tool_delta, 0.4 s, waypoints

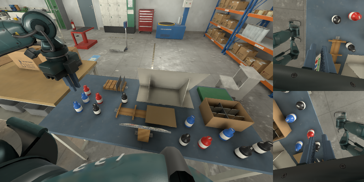R 423 267 102, 0 100 0, -29 0 -96, 16. L -245 262 307, 0 100 0, 30 0 95, 13. Base. Head 17 43. Camera 587, 0 68 73, 100 0 0

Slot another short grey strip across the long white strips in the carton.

R501500500500500500500 L499500500500500500500 B482515563 E500500
